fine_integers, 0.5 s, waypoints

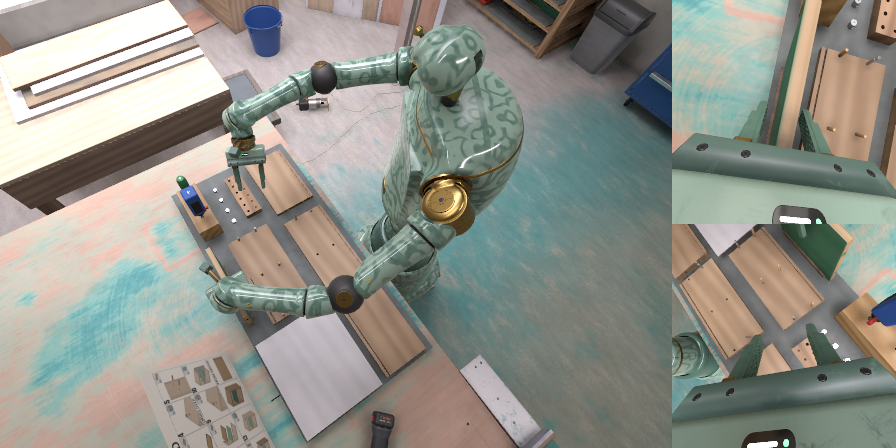R 572 42 214, -9 56 -82, 99 16 0, 60. L 631 324 103, 28 -41 -87, -82 -57 1, 45. Base. Camera 336 655 1183, -3 -45 -89, -100 -2 4
57225,4250,21372,-17050,-19977,-5298,6017,63085,32422,10341,25018,-12975,6672,4458,0,0,0

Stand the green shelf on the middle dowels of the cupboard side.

57219,4254,21369,-17048,-19972,-5297,6017,63068,32506,10325,25034,-12964,6683,0,-3,-1,2
